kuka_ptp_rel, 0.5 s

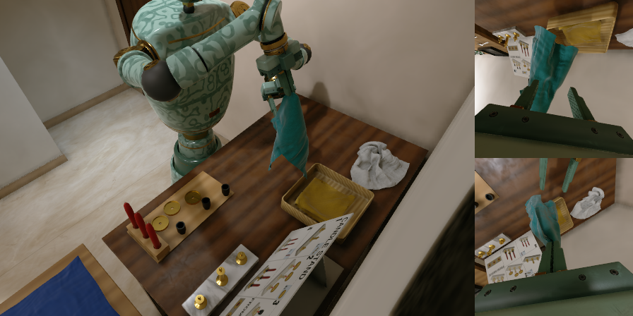R joints 116 21 -78 92 129 -114 126, 518 -37 431, 33 16 -93, 23 94 24, 2. L joints 56 41 -65 140 37 -82 78, 462 48 273, 76 -50 -42, 55 83 0, 58. Torso joints 314. Base. Camera 897 -651 897, -48 50 -72, 74 67 -2

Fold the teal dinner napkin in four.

R: PTP_REL {A1 0.22, A2 -0.12, A3 -0.17, A4 0.00, A5 0.05, A6 -0.08, A7 0.32}
R: GRIP(3.2)
L: PTP_REL {A1 -0.06, A2 -0.10, A3 -0.04, A4 0.08, A5 -0.07, A6 -0.17, A7 0.09}
